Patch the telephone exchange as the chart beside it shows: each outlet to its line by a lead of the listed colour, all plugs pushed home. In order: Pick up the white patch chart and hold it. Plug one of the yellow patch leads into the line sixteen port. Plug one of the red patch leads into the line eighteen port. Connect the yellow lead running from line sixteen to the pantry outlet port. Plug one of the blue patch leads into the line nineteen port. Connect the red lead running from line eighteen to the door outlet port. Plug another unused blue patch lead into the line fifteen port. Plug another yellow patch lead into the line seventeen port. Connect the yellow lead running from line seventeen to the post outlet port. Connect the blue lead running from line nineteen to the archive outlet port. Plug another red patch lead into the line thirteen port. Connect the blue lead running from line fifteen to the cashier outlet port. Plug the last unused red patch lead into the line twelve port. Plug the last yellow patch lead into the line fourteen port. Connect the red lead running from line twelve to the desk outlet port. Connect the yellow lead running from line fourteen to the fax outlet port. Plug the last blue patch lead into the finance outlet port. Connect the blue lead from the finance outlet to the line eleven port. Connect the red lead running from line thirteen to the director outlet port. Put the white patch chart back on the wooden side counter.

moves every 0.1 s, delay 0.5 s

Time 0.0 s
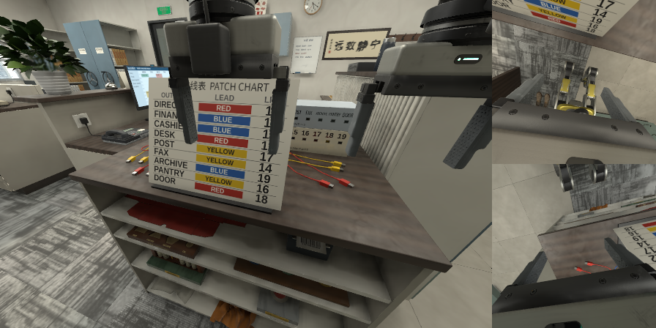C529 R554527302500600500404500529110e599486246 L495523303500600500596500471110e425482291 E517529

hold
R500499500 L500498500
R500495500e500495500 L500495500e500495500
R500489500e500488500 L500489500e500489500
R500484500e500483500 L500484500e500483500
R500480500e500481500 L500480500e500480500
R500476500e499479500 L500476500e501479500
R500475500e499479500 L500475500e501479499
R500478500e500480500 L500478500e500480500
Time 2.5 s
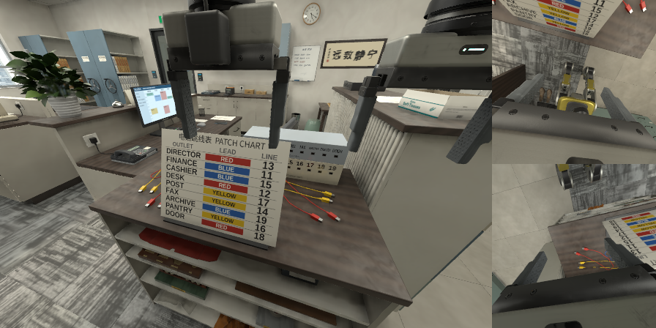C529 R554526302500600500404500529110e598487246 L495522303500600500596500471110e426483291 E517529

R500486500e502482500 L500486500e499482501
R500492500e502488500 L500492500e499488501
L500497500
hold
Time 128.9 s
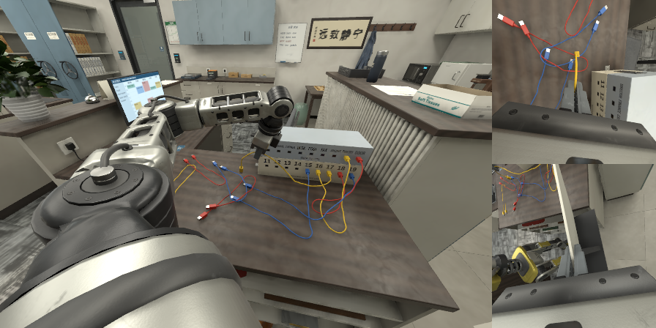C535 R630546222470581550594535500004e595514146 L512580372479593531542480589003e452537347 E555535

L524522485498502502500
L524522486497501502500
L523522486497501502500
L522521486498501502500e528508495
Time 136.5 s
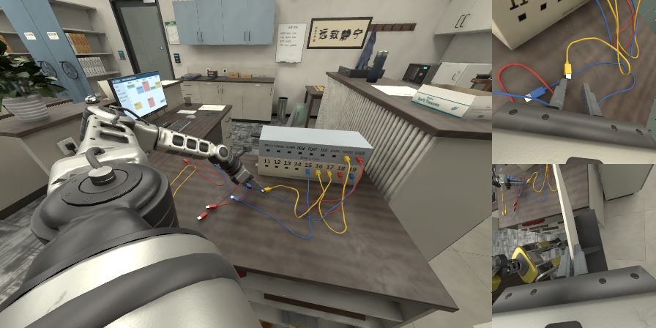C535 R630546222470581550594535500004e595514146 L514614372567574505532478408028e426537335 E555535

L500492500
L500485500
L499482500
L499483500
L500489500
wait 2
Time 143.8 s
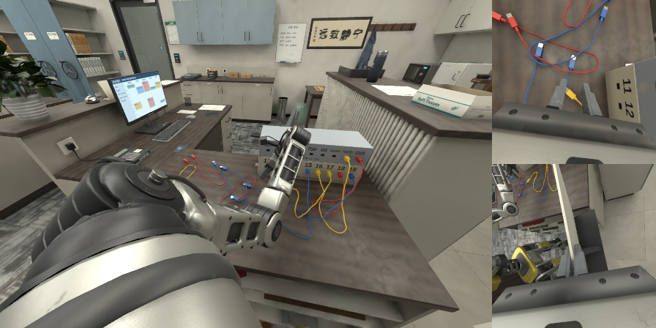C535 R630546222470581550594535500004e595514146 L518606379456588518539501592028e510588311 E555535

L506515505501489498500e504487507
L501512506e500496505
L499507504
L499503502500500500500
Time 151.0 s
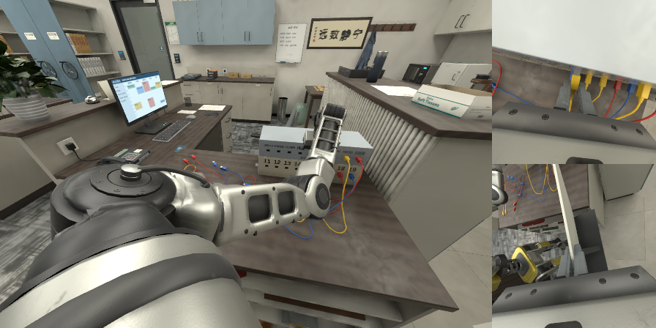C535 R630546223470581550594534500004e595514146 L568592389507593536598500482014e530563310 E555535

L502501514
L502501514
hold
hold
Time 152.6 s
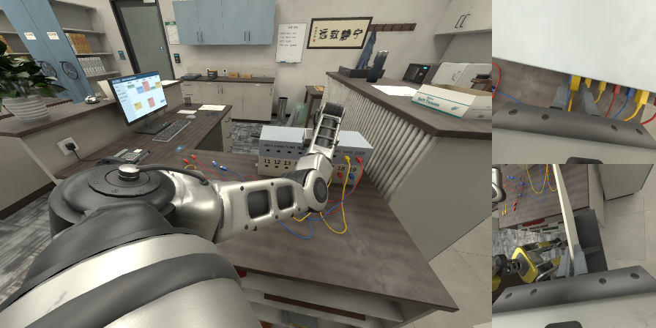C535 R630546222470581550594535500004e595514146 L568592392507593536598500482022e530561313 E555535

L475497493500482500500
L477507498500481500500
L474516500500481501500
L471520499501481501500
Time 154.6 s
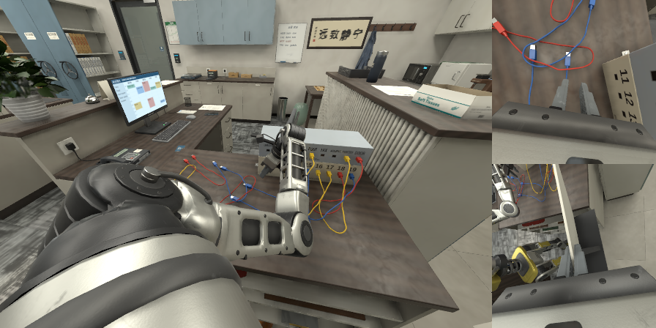C535 R630546222470581550594535500004e595514146 L517606380465591524557500582022e523581301 E555535

L500522500
L500515500
L501509500
L500505500
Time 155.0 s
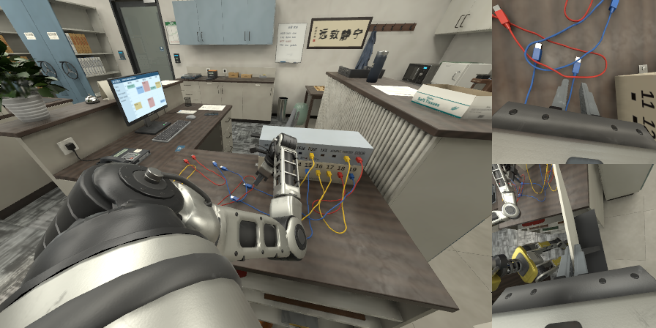C535 R630546222470581550594535500004e595514146 L512616379463591519547500588022e521584300 E555535

L500502500
L500502500
L500502500500500500478
hold
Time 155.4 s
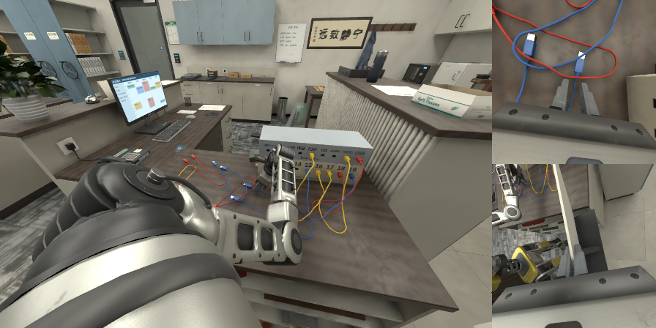C535 R630546222470581550594535500004e595514146 L512624379463591519547500589022e518587299 E555535

hold
hold
hold
hold
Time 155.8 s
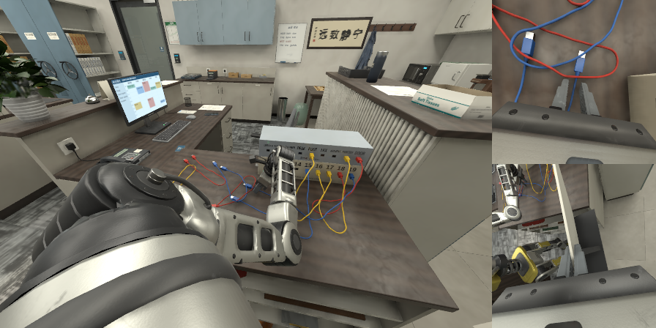C535 R630546223470581550594534500004e595514146 L512625379463591520547500588019e518587299 E555535

L506501497
L513501493
L521500489500502500500
L524499488499504499500
L518499491500510500500
L509499496500515499500
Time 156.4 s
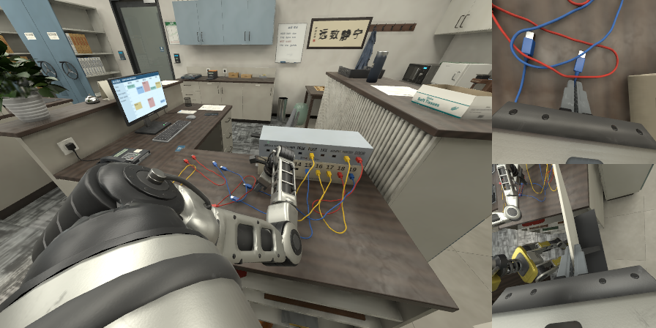C535 R630546223470581550594535500004e595514146 L512625379463591520547500588003e518587299 E555535

L504499498500517500500
L504499498500518500500e492510491
L506500497500519500500e487513492
L507500497500519500500e485514494
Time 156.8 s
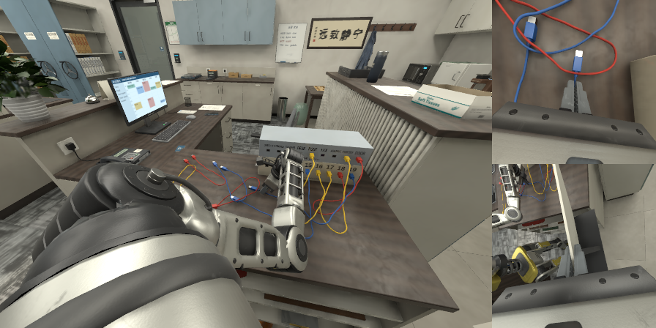C535 R630546222470581550594535500004e595514146 L520625375463590521549500587003e521587295 E555535

L507500496500518500500e484513496
L506500497500516500500e488510496
L505502498500511500500e494505497
L504504498500506500525
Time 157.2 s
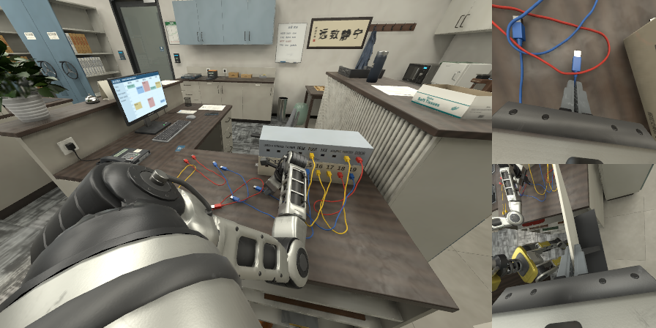C535 R630546222470581550594535500004e595514146 L523625374469591529569500572003e519590290 E555535

hold
hold
L502502501
hold
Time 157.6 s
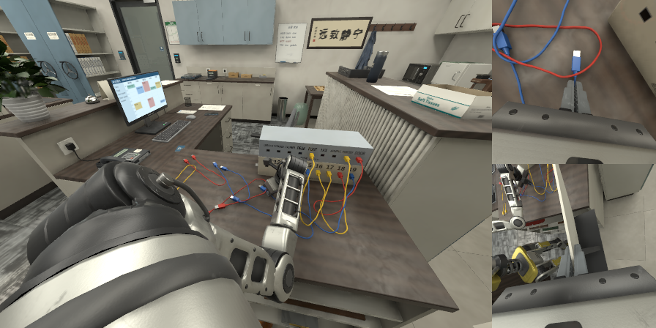C535 R630546223470581550594535500004e595514146 L526625372478590537586500551003e513595288 E555535

hold
L501501500
L502497499
L502491498
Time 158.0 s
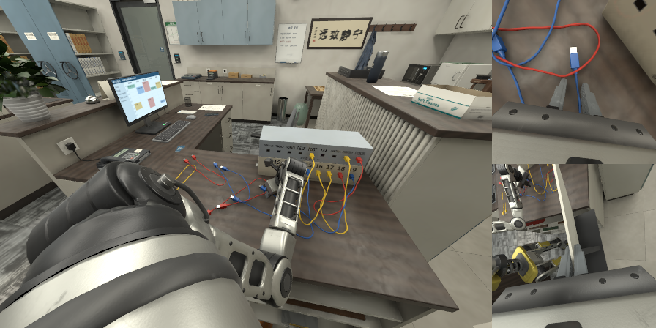C535 R630546223470581550594534500004e595514146 L527625372480590538589500546027e512596287 E555535

L502482496
L502477495
L502481496
L501489497499500500500
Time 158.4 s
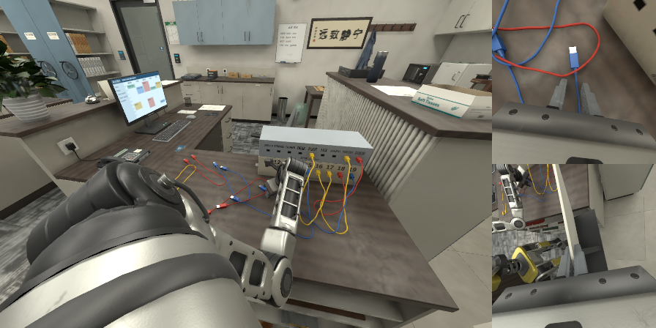C535 R630546222470581550594535500004e595514146 L527625371480590538589500546028e512596287 E555535

L500494498
L500496499
hold
hold
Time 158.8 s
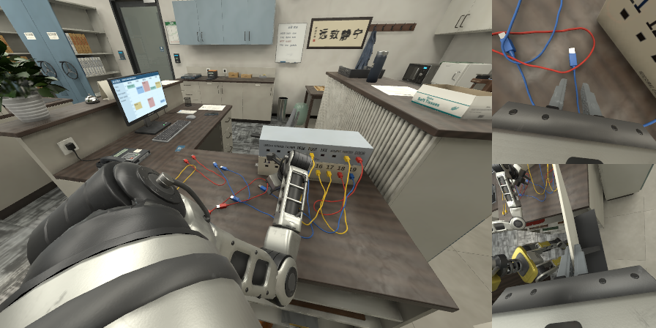C535 R630546222470581550594535500004e595514146 L528617370480590538589500546028e514595287 E555535

hold
hold
hold
hold
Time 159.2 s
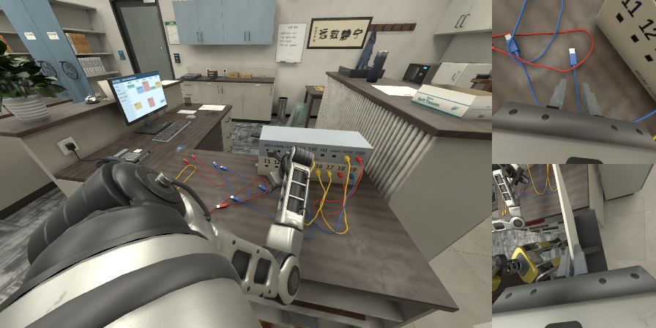C535 R630546222470581550594535500004e595514146 L528615369481591537589500546028e515594287 E555535

hold
L498500506500502500494
L497500513500504500500
L496501521500508500500
L495501528500512500500
L494501530500515499500
L494501528500516499500
L495503523501514500500
L496507517501511500500
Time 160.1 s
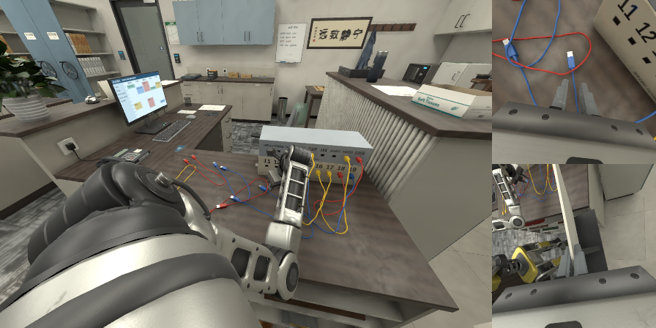C535 R630546222470581550594535500004e595514146 L528615372481591538590500543022e515593289 E555535

L497515512500507500500
L499520507500503500500
L499518503500501500500
L500513501
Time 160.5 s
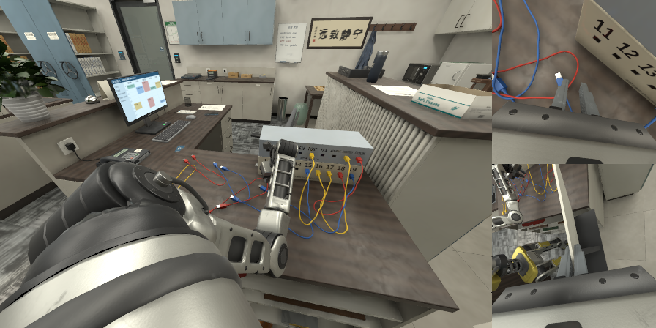C535 R630546222470581550594535500004e595514146 L526615384490591541597500523022e511593298 E555535

L500507500
L499504500
L500502500
L500502500
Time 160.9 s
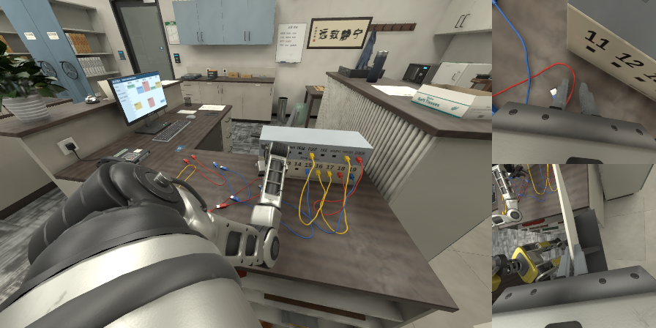C535 R630546222470582550594535500004e595514146 L525621390495591542599500512022e507594302 E555535

hold
L500502500500500500478
hold
hold
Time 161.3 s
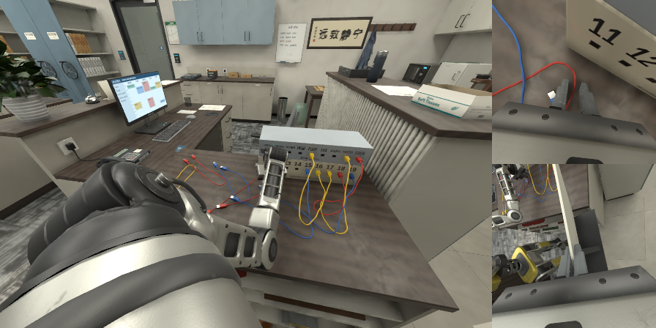C535 R630546222470581550594535500004e595514146 L524625390495591542599500512022e506595301 E555535

hold
hold
hold
L496495501
L493487502
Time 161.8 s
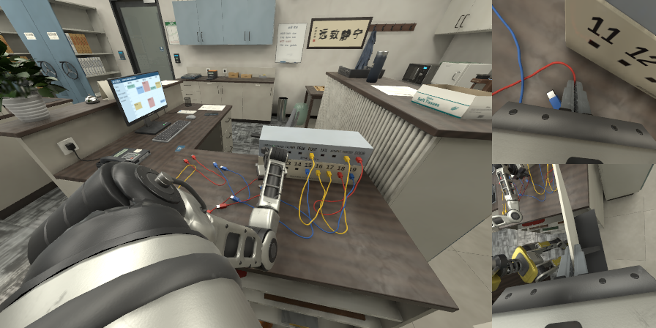C535 R630546223470581550594535500004e595514146 L525625390495591542599500511003e507595301 E555535

L487481506500503500500
L480483510500506500500
L472491514500508500500
L467501515500509500500
L470507513500508500500
L476510510500506500500
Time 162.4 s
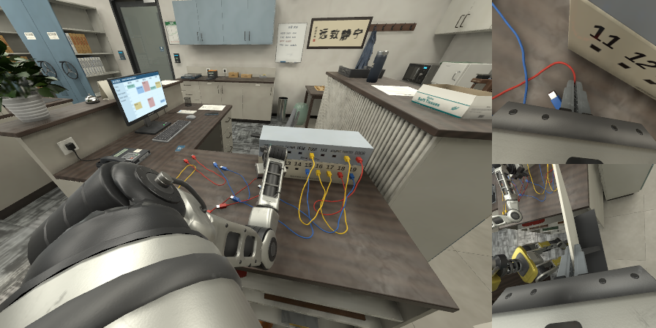C535 R630546222470582550594535500004e595514146 L523623391495591542599500512003e506595302 E555535

L484513507500504500500
L491513505500501500525
L496509502
hold
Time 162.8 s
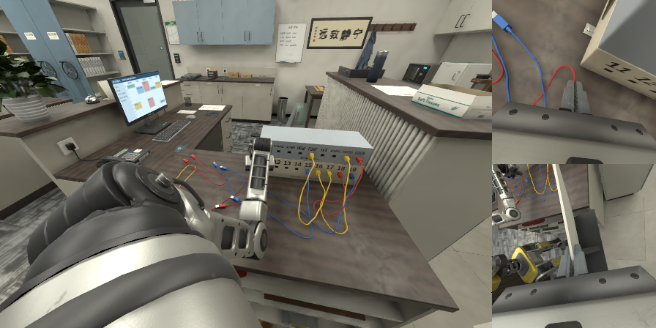C535 R630546222470581550594535500004e595514146 L512619396500591542600500500003e500595307 E555535

hold
hold
hold
L500499500
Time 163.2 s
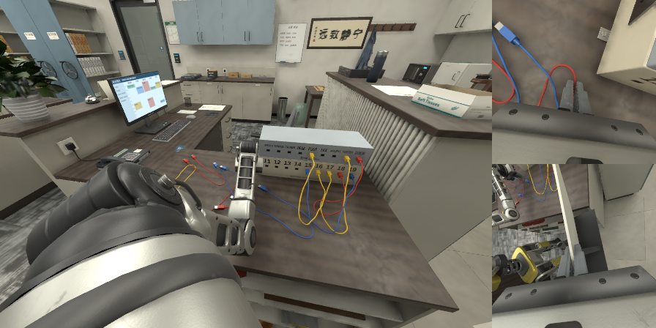C535 R630546222470582550594535500004e595514146 L504624400502591542600500494020e495597309 E555535

L500493500
L500486499
L502474497501496500500
L506467493502491500500
L510476489504483500500
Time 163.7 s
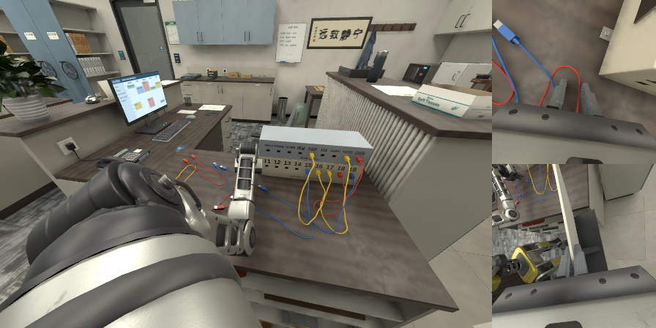C535 R630546222470581550594535500004e595514146 L504625400502591542600500494028e495597309 E555535

L513489485506476500500
L515496481507473501500
L516498479507472503500
L517499478507472504500
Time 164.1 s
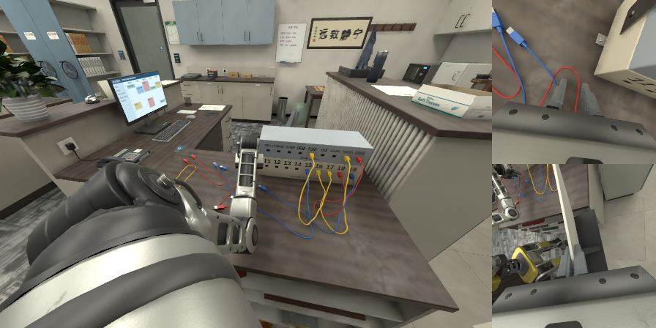C535 R630546222470582550594534500004e595514146 L505616399500590543600500499028e496596309 E555535

L517499478506473503500
L516503479505475503500
L513507482504480503500
L508510489503489502500
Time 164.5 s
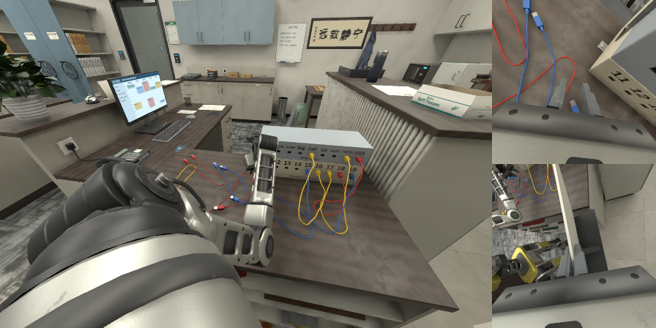C535 R630546223470581550594535500004e595514146 L511611391483586548594500534028e505595303 E555535

L503511495
L501509499
L500505500499500500500
hold
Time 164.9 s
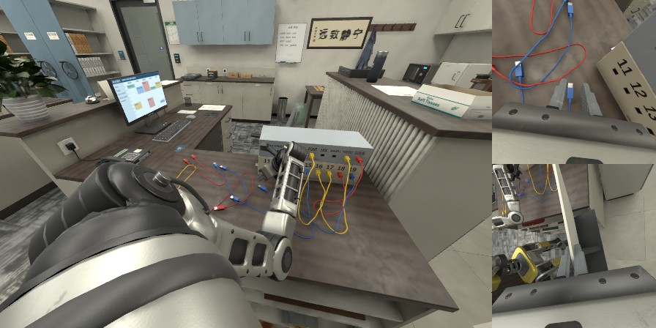C535 R630546223470581550594535500004e595514146 L518612382460580544574500568028e513592296 E555535

hold
hold
hold
hold
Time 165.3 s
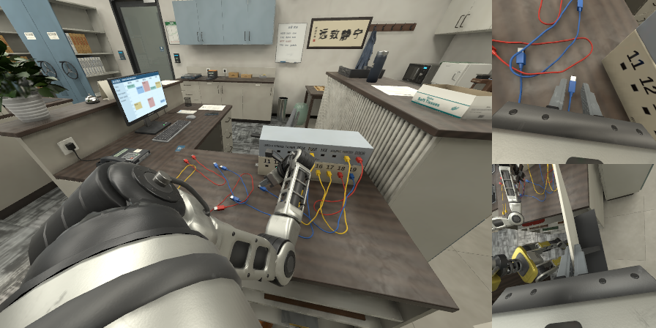C535 R630546222470581550594535500004e595514146 L520615380456579543569500572028e515592294 E555535

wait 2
L500504500500500500497
L500508500500499499497
L500514500499498499500
L501518500499498498500
L501516501499498498500
L500511500
L500505500
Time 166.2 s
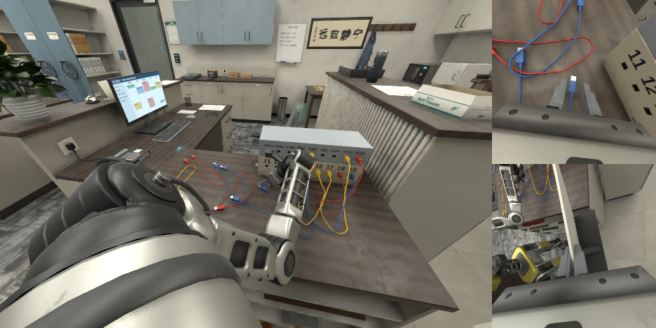C535 R630546222470581550594535500004e595514146 L520616380456579542569500572026e514592294 E555535

L500503500
L500501500
hold
L500500500500500500475
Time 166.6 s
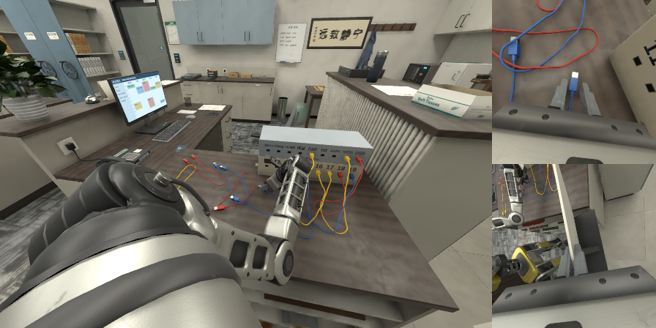C535 R630546222470581550594535500004e595514146 L520623380456581540567500574025e514593294 E555535

hold
hold
hold
L500499500
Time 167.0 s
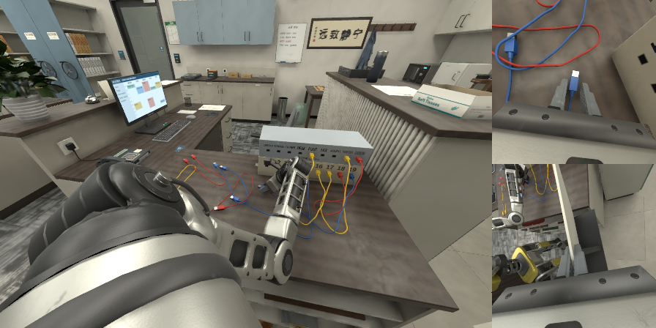C535 R630546222470581550594535500004e595514146 L520625380456581540567500574025e513593294 E555535

L499493499
L499484499
L499469499
L498457499
L498451499499501500500
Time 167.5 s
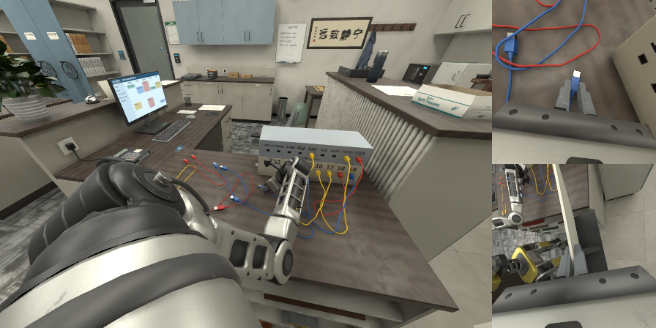C535 R630546222470581550594535500004e595514146 L520625380456581539567500574014e513593294 E555535

L499448499499503500500
L505448500500507500500
L513453501500511501500
L523465501500514501500
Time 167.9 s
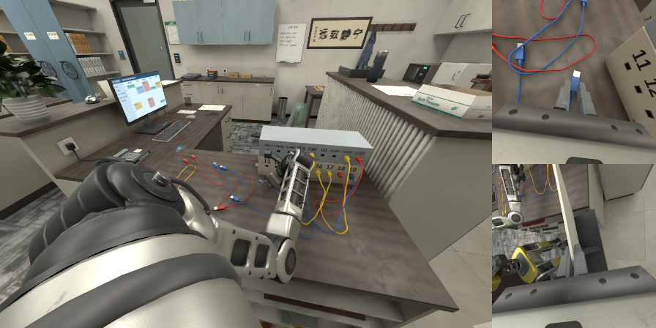C535 R630546222470581550594535500004e595514146 L520614380457581540567499574014e515592294 E555535

L532478501500517500500
L539488500500518500500
L543492499500518500500
L545494498501519500500
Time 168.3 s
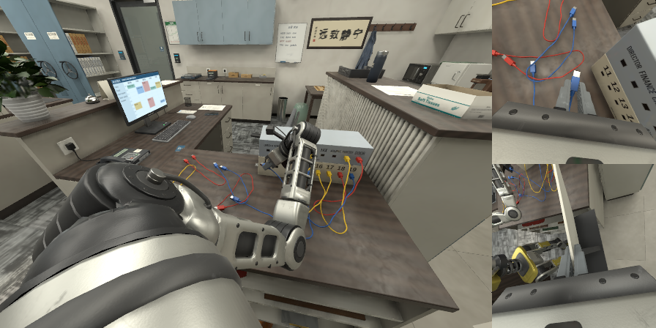C535 R630546223470581550594535500004e595514146 L521592379460581543573500568014e520586298 E555535

L546495497501519499500
L547495497500518499500
L548494497500518500500
L549494495500519500500
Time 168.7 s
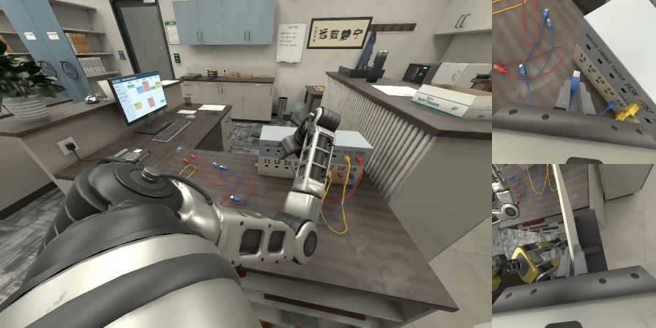C535 R630546222470581550594535500004e595514146 L536583379472581551588501548014e525581299 E555535

L549495494500519499500
L546495495500518499500e506488505
L542497496500516499500e502490511
L535503500500513500500e500491511
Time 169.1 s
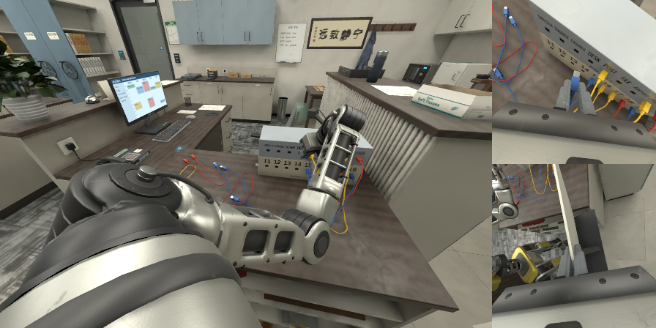C535 R630546222470581550594535500004e595514146 L554581378485581557597500525014e529576297 E555535

L529511505500509500500
L519521511500505499500
L508527516
L502523515
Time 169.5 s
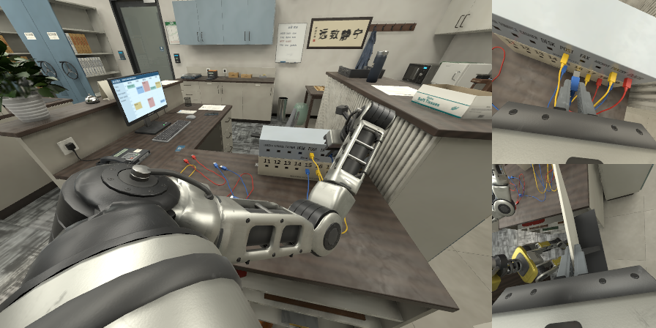C535 R630546222470581550594535500004e595514146 L578578376503581559600500494014e532570298 E555535

L501515510
L500508505
L499503502
L499501501
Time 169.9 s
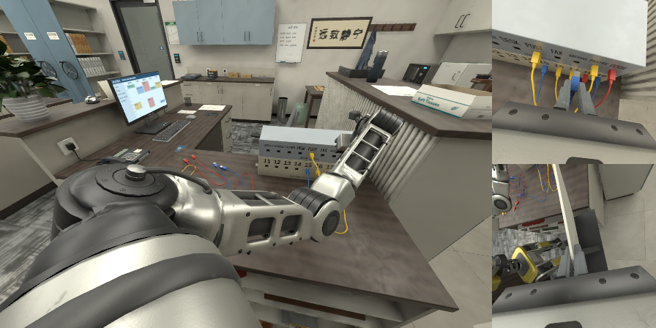C535 R630546223470581550594535500004e595514146 L589585379510581558598501482014e533566303 E555535

hold
hold
hold
hold
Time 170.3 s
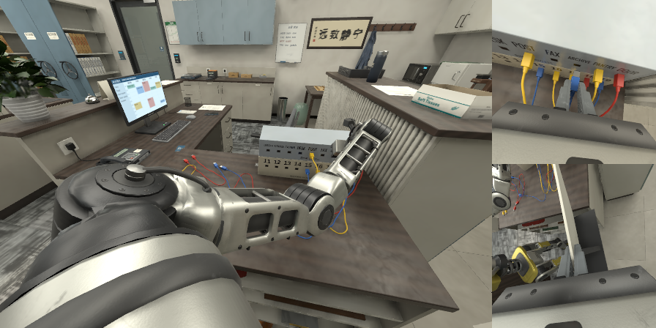C535 R630546222470581550594535500004e595514146 L590591382511581558598500482014e531566305 E555535

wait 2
L500501501
L500502503
L500502505
L500501505
L500500505
L500499506
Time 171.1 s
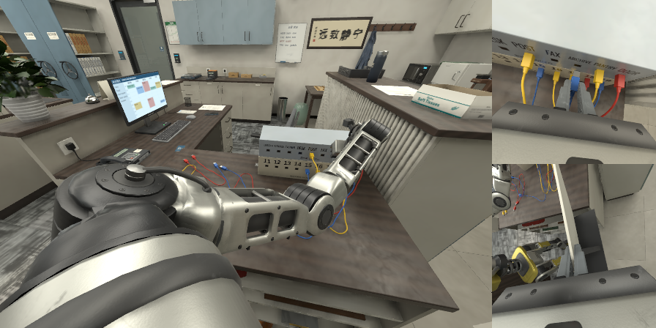C535 R630546222470581550594535500004e595514146 L590591383511581558598500482014e531566306 E555535

L501500506
L501500505
L501501506
L501501508
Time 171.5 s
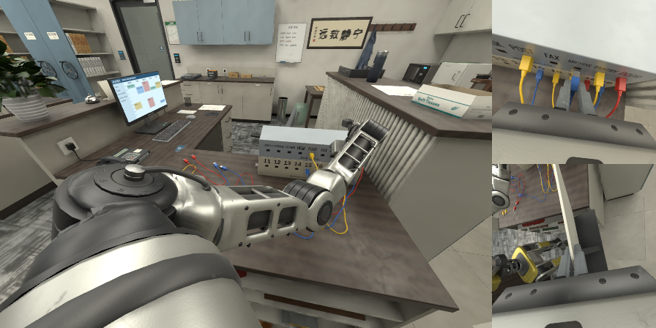C535 R630546222470581550594535500004e595514146 L590592385510581558598500482014e531565307 E555535

L501501509
L501501508
L501501510
L502501512
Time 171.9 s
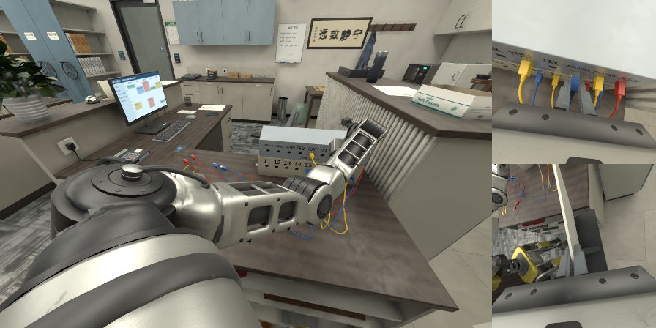C535 R630546223470581550594534500004e595514146 L590591387510581558598500482014e531563309 E555535

L502501512
hold
hold
L500501505
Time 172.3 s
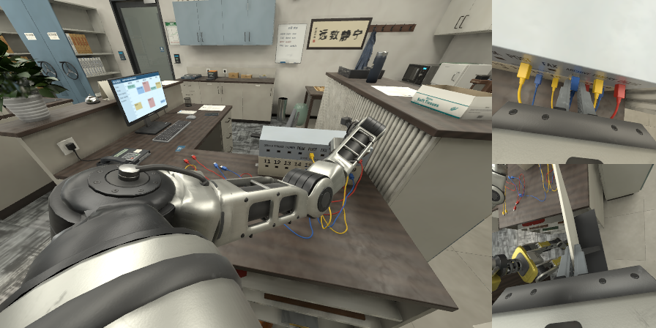C535 R630546223470581550594534500004e595514147 L591591388510581557598500483014e531560311 E555535

L500502502502501499514
L499501501
hold
L500500499
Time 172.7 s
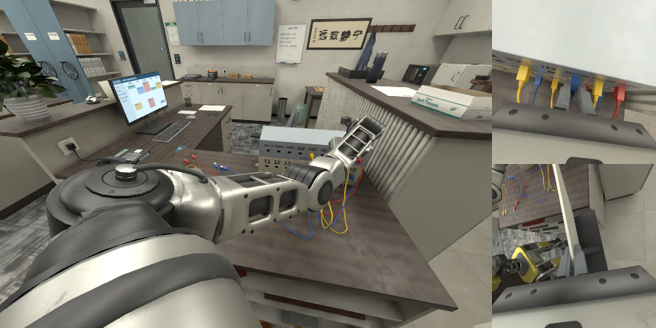C535 R630546223470581550594534500004e595514147 L591591389509582557598501483014e532558313 E555535

L501498499
L500493497
L499484492
L497472485500499500500
